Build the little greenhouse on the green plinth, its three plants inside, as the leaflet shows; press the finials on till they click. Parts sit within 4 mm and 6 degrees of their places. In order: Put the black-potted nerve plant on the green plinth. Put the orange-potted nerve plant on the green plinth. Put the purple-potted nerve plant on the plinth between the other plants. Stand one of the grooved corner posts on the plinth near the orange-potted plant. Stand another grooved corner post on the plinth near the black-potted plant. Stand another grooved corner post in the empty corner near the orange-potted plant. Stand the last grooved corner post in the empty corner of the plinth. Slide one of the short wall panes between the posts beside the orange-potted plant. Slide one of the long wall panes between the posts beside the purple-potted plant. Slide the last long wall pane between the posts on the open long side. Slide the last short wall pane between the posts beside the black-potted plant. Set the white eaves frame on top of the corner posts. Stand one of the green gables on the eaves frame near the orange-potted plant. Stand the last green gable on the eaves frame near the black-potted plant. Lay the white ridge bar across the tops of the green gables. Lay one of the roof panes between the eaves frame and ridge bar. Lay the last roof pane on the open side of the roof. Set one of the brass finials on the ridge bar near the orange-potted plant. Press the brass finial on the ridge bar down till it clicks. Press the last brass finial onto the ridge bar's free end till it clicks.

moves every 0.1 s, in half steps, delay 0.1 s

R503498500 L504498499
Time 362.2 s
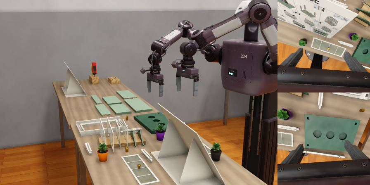C515 R523631726500600500446500584110e575534772 L557604631500600500446500584110e632505611

L507498490
L514496475500496500500
L520492460500490500500
L525490447500480500500
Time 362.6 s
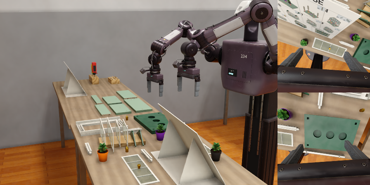C515 R523631726500600500446500584110e575534772 L558604627500600500444500583110e633504610

L528492440500472500500
R504498499 L529492439500468500500
L529494441500464500500
L529496441500464500500
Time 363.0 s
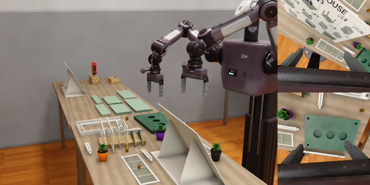C515 R523631726500600500446500584110e575534772 L565602612500600500425500566110e640502601

L529496441500464500500e518508454
L528496440498464501500e516516441
L528496440498464501500e515522439
L528496440500464500500e514524442
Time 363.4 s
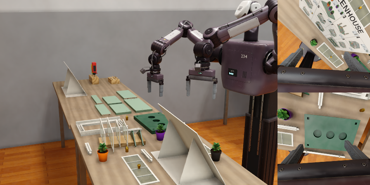C515 R523630726500600500446500584110e575534772 L569601601500600500411500545110e644504592

L529498441500464500500e515526447
L527498443500464500500e516524454
L529500441500464500500e517526455
L529500441500464500500e517532453
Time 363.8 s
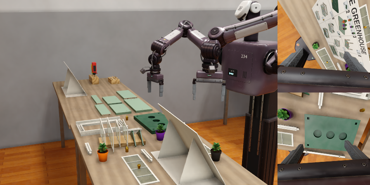C515 R523631726500600500446500584110e575534772 L575601588500600500402500518110e650509579

L528502440500464500500e518530460
L528502440499464498500e517520473
L529500441499464498500e519512481
L529502441500464500500
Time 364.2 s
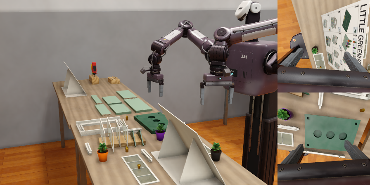C515 R523630726500600500446500584110e575534772 L581601573500600500401500487110e656515569

L528502440498464501500
L528504440498464501500
L526504444500466500500
L525504447500468500500
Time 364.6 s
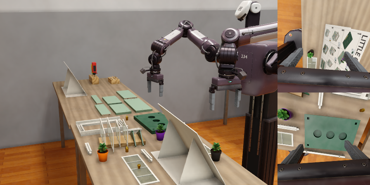C515 R523630726500600500446500584110e575534772 L586602561500600500407500463110e661518566

L525506449500474500500
L524506452500482500500
L520504460500488500500
L516504471
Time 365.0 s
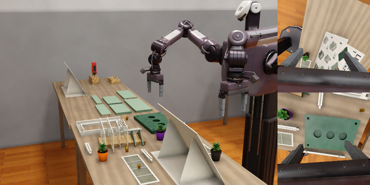C515 R523631726500600500446500584110e575534772 L591604550500600501415500447110e664520563

L510502483
hold
hold
hold
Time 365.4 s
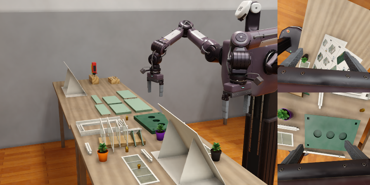C515 R523630726500600500446500584110e575534772 L592604547500600501416500446110e665521562

hold
hold
L506498501
hold
hold
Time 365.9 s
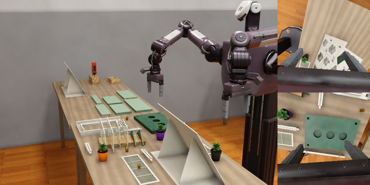C515 R523631726500600500446500584110e575534772 L592604547500600500416500446110e666521562

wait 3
R504500499498500501500
R506500495497500500500
R510500493494502499500
R510502490493502498500e498520511
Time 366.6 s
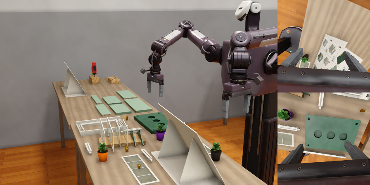C515 R524631725500600498446501584110e576535773 L592604547500600500416500446110e666521562

R512504486490502497500e498528514
R513506483488502497500e500526513
R515504479488500497500e501526512
R517504473486498495500e500530513
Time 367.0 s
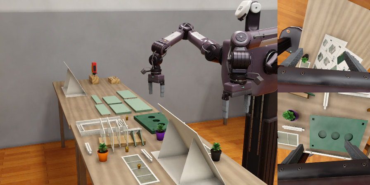C515 R525632722502600491447508584110e577538776 L592604547500600500416500446110e666521562

R519504466484498495500e498538514
R519504461484498495500e495542514
R520504456482498496500e493546510
R522502449481496494500e492544509
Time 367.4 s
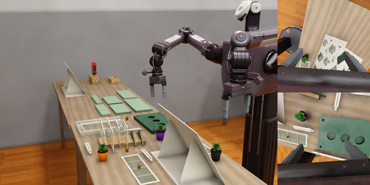C515 R529633714507597478446522582110e577548779 L592604547500600500416500446110e666521562

R524498442481492494500e488548507
R527494435479490495500e483552497
R528490430478488494500e479550495
R531488427480486493500e473548490
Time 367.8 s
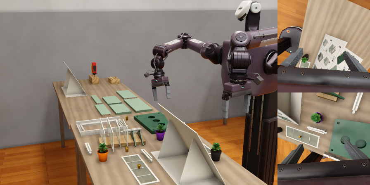C515 R534633700512592464443536574110e574558780 L592604547500600500416500446110e666521562

R531484425479482495500e469544485
R535480422480480497500e466542481
R536474421483478497500e462538476
R540472423484476499500e460532470
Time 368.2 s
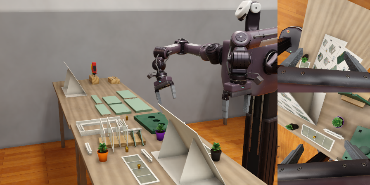C515 R541629683522586453435549558110e567566776 L592604547500600500416500446110e666521562

R543468426486476501500e459520465 Le493500500
R545466432488474501500e457514462
R544464438491472504500e456506458
R546466444494470505500e456492453
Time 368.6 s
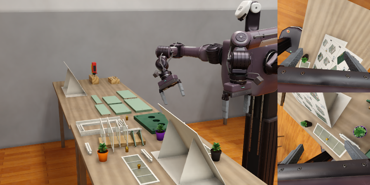C515 R549622667531581450425553539110e558569768 L592604547500600500416500446110e666521562

R546468451495470506500e457484455
R545470460499472508500e462480451
R541472468503474510500e463470450
R537474475504474512500e468462454
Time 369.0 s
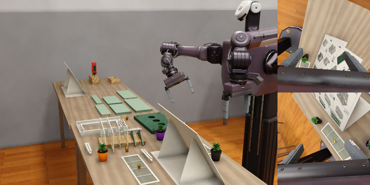C515 R558617657537581455416550522110e552566761 L592604547500600500416500446110e666521562

R533478483505474514500e475456456
R528482491506476515500e483448460
R520484497509480516500e489442458
R515486504512482516500e493442460
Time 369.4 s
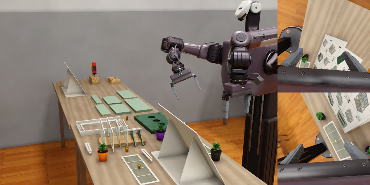C515 R565612653536587466409540507110e547556751 L592604547500600500416500446110e666521562

R510488507513484518500e497444465
R504490509511486519500e503444468
R500490513511488519500e509444471
R497490517513492518500e512444476
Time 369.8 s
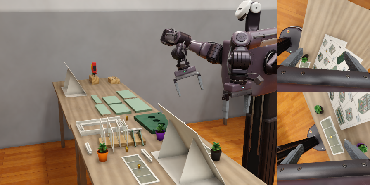C515 R567609654527594479404527498110e547543744 L592604547500600500416500446110e666521562

R493490518512494516500e517446475
R490488517512494516500e517450480
R489488518511496514500e520456483
R487490520511498514500e519460486
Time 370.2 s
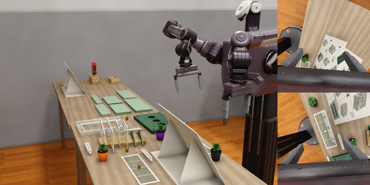C515 R565607658514599490401513494110e552529740 L592604547500600500416500446110e666521562

R489490518510500513500e518464487
R490490517508500511500e517468490
R489490516507500510500e516472491
R491492514506500508500e514478492
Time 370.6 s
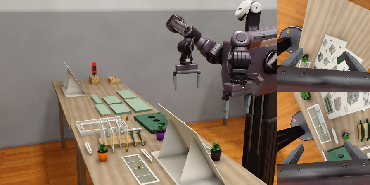C515 R562605662505600497400505495110e556522738 L592604547500600500416500446110e666521562

R493494510503500508500e512484493
R496496508502500506500e508488494
R499496506
hold
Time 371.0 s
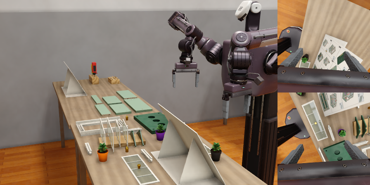C515 R560604663500600500400500495110e558520738 L592604547500600500416500446110e666521562

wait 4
R502498503
hold
hold
R496490491500500500492
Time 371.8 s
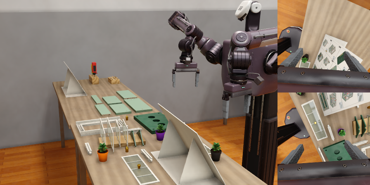C515 R560604664500600500400500495110e558519738 L592604547500600500416500446110e666521562

R488484477500500500484
R481482457
R473482440500500500476
R467488425e499482418
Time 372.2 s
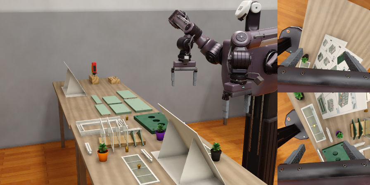C515 R556600656500600500400500495095e558517733 L592604547500600500416500446110e666521562

R466496413e503486406
R471506407
R476516406
R485528409
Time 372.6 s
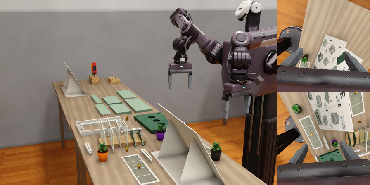C515 R549601636501600500400501495086e558515713 L592604547500600500416500446110e666521562

R495540412
R508550417
R521558425e509534411
R538564437
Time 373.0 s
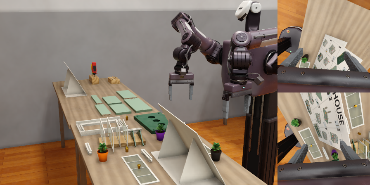C515 R548610616500600500400500495086e558520692 L592604547500600500416500446110e666521562

R550566450
R562568466
R570568481
R577564493500500500500
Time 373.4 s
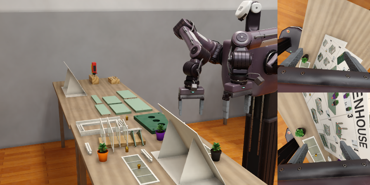C515 R562628605500600500400500495086e559531677 L593604547500600501416500446110e666521562

R580560501e507532465
R582558509e507528470
R582558517e505530474
R575554521
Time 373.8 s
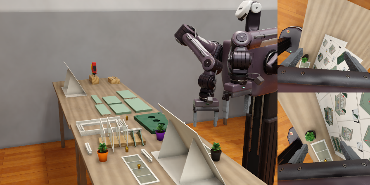C515 R578640606500600501400500495086e560535671 L593604547500600501416500446110e666521562

R564550522
R549546519
R533542515
R517534510
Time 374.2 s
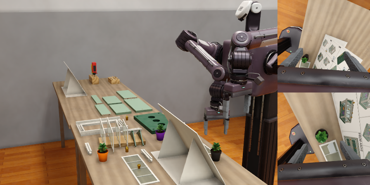C515 R591651609500600501400500495086e561542667 L593604547500600500416500446110e666521562

R506524505
R500512503
hold
hold
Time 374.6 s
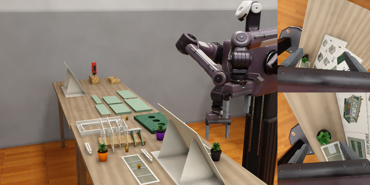C515 R592656610500600501400500495086e561546665 L592604547500600501416500446110e666521562

hold
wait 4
R500516503
R500536503e505522486
R500550500e507530482
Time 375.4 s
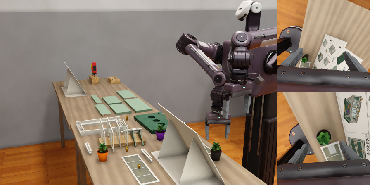C515 R592657610500600501400500495086e561547664 L593604547500600501416500446110e666521562

R498556501e505536484
R501550502497500500500
R501540502e496538495
R501532504e494540499
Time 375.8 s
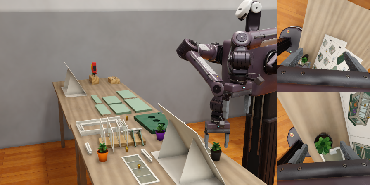C515 R592669610500600500400500495086e562554661 L593604547500600501416500446110e666521562

R501528504500500500480e496536498 Le492496503
R501522502e496528498
R501516502e497524500
R500510503
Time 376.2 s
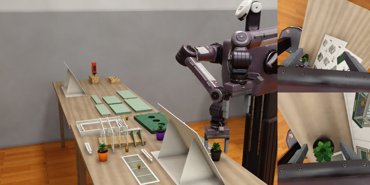C515 R592676610501600500400501495086e560563661 L592604547500600500416500446110e666520562

hold
hold
R502498503500500500486
hold
